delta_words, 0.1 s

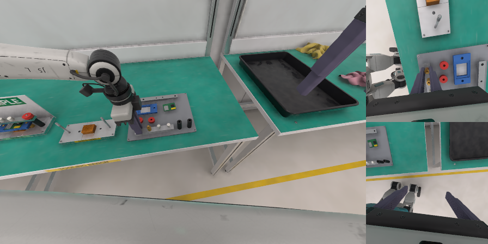R 317 158 198, 0 100 0, 100 0 -6, 128. L -178 412 266, 0 100 0, -16 0 99, 14. Base. Camera 444, 0 81 59, 100 0 0

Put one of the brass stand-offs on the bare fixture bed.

L up 4 tipaway 0 close 14 B500500500
